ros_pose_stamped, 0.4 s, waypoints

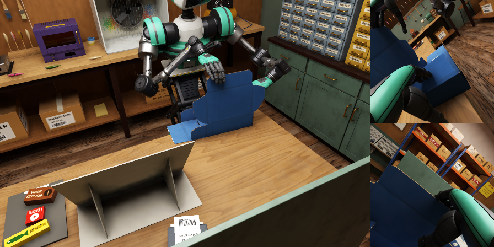R 534 -52 1058, 51 1 -86, 86 4 51, 79, tips 15 0 125, 21 93 125, 4 93 125, -13 93 122, -28 95 107. L 503 147 889, 1 -29 -96, -1 96 -29, 96, tips 15 10 124, 21 -104 125, 4 -106 125, -12 -105 121, -28 -102 103. Base. Camera 1472 -518 1584, -77 25 -58, 35 94 -6
right_pose: {position: {x: 0.5335, y: -0.0524, z: 1.0576}, orientation: {x: 0.667, y: 0.697, z: 0.187, w: 0.186}}
right_gripper: {position: 0.0786}
right_thumb: {thumb_x: 0.0151, thumb_y: -0.0002, thumb_z: 0.1247}
right_index: {index_x: 0.0211, index_y: 0.0934, index_z: 0.1255}
right_middle: {middle_x: 0.0039, middle_y: 0.0935, middle_z: 0.1255}
right_ring: {ring_x: -0.0126, ring_y: 0.0933, ring_z: 0.1219}
right_little: {little_x: -0.0278, little_y: 0.0952, little_z: 0.1070}
left_pose: {position: {x: 0.5028, y: 0.1465, z: 0.8888}, orientation: {x: -0.004, y: 0.989, z: -0.146, w: 0.006}}
left_gripper: {position: 0.0960}
left_thumb: {thumb_x: 0.0154, thumb_y: 0.0103, thumb_z: 0.1237}
left_index: {index_x: 0.0212, index_y: -0.1037, index_z: 0.1249}
left_middle: {middle_x: 0.0038, middle_y: -0.1055, middle_z: 0.1251}
left_ring: {ring_x: -0.0123, ring_y: -0.1046, ring_z: 0.1212}
left_little: {little_x: -0.0280, little_y: -0.1024, little_z: 0.1033}
base: {forward: 0.0000, left: 0.0000, turn_left: 0.000}

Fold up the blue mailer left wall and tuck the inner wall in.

right_pose: {position: {x: 0.5347, y: -0.0527, z: 1.0581}, orientation: {x: 0.667, y: 0.697, z: 0.187, w: 0.186}}
right_gripper: {position: 0.0787}
right_thumb: {thumb_x: 0.0151, thumb_y: -0.0006, thumb_z: 0.1242}
right_index: {index_x: 0.0211, index_y: 0.0931, index_z: 0.1255}
right_middle: {middle_x: 0.0040, middle_y: 0.0937, middle_z: 0.1255}
right_ring: {ring_x: -0.0126, ring_y: 0.0935, ring_z: 0.1218}
right_little: {little_x: -0.0279, little_y: 0.0950, little_z: 0.1067}
left_pose: {position: {x: 0.5049, y: 0.1350, z: 0.8848}, orientation: {x: 0.012, y: 0.993, z: -0.118, w: 0.002}}
left_gripper: {position: 0.0929}
left_thumb: {thumb_x: 0.0153, thumb_y: 0.0063, thumb_z: 0.1250}
left_index: {index_x: 0.0213, index_y: -0.1025, index_z: 0.1253}
left_middle: {middle_x: 0.0039, middle_y: -0.1046, middle_z: 0.1254}
left_ring: {ring_x: -0.0123, ring_y: -0.1014, ring_z: 0.1212}
left_little: {little_x: -0.0281, little_y: -0.1012, little_z: 0.1043}
base: {forward: 0.0001, left: 0.0000, turn_left: 0.000}
